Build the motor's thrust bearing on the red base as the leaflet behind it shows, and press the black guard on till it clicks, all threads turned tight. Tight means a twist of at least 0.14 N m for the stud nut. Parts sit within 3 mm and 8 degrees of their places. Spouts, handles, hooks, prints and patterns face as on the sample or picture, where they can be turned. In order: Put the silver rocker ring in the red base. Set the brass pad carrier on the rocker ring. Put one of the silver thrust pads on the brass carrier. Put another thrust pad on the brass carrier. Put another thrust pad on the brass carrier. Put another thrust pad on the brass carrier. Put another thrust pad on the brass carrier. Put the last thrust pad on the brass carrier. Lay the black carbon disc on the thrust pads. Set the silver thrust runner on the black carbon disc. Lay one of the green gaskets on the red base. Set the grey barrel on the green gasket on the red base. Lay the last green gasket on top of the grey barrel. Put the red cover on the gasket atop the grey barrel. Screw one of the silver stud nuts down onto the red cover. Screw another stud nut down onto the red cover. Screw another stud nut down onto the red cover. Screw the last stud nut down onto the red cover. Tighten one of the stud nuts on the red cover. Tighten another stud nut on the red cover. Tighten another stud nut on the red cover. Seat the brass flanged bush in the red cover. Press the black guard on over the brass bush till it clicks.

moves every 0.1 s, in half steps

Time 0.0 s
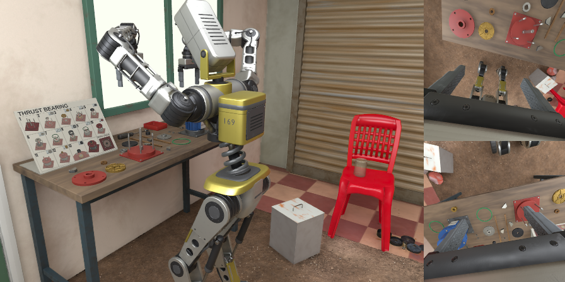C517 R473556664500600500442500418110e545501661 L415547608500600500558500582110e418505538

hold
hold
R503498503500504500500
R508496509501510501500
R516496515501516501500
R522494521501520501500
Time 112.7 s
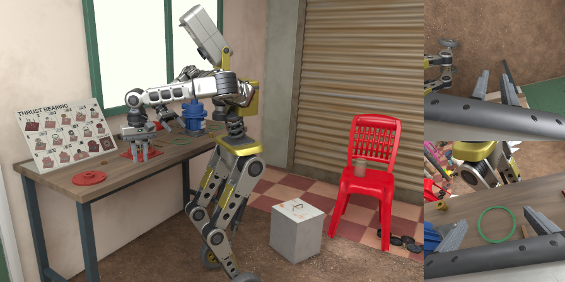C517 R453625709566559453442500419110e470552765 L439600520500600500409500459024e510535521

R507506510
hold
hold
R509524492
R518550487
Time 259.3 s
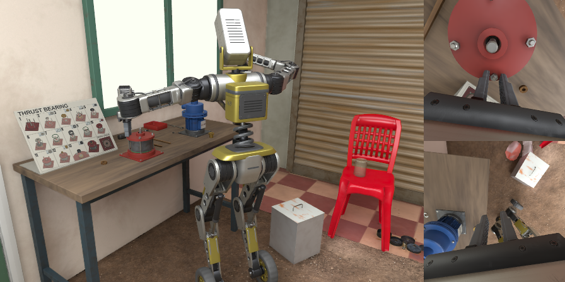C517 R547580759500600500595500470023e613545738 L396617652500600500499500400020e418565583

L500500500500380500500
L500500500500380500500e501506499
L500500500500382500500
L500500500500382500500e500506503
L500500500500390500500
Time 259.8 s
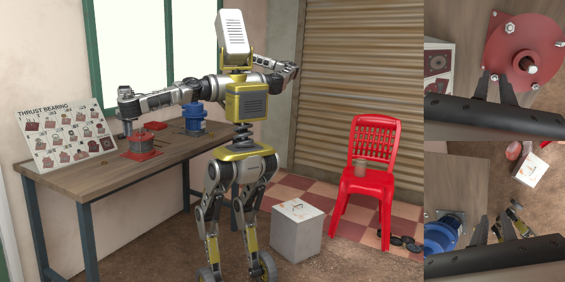C517 R547580759500600500595500470023e613545738 L396617652500600500588500452020e418566583

L500500500500430500500
L500500500500472500500
hold
hold
L500500500500546500489e500500500
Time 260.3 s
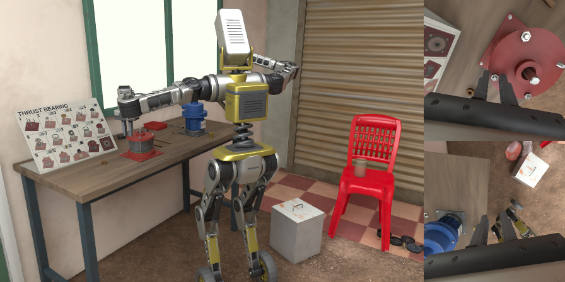C517 R547580759500600500595500470023e613545738 L396617652500600500595500469020e418566583

L500500500500592500500
L499500501500612500500e499498501
L500500500500612500500
L500500500500612500497e501504499
L500500500500612500497
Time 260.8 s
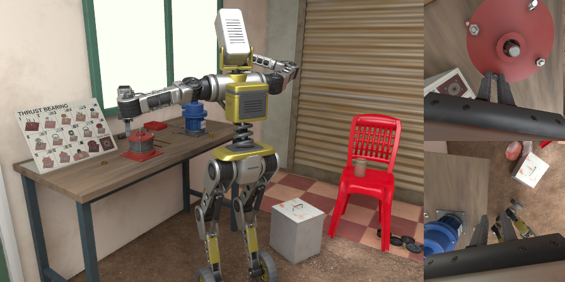C517 R547580759500600500595500470023e613545738 L396617652500600500525500403012e418566583

L500500500500610500497
L501500499500610500505e500498500
L501500499500612500500
L501500499500612500500
L500500497500612500500e501502499
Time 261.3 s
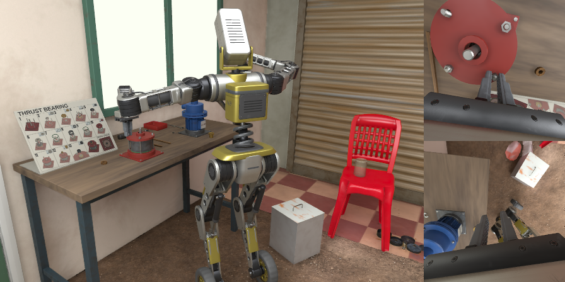C517 R547580759500600500595500470023e613545738 L396617652500600500431500428012e417564583

L500500497499612499500
L500500497499612499500
L500500497500612500500e500498500
L500500497500612500500
L499500496500610500500
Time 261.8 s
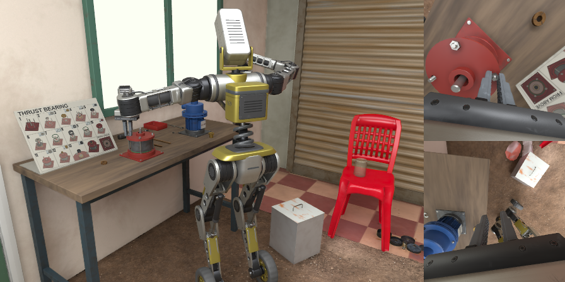C517 R547580759500600500595500470023e613545738 L396617652500600500402500522012e417564583

L499500496500610500500e501500499
L497500497499612501500
L497500497499612501500e500502500
L497500497500612500500
L497500497500612500500
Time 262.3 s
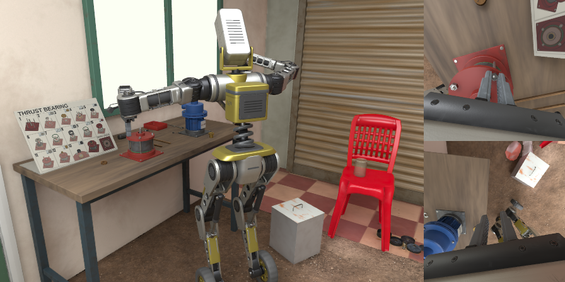C517 R547580759500600500595500470023e613545738 L396617652500600500467500595012e417564583

L497502497500608500500e500496500
L496502498500592500500
L496502498500572500500
L496502498500542500500e501506499
hold
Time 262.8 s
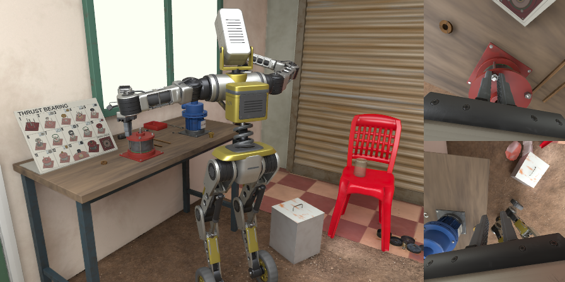C517 R547580759500600500595500470023e613545738 L396617652501600500530500595012e417563583

hold
hold
L500500500500500500500
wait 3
L500500500500500500512
hold
hold
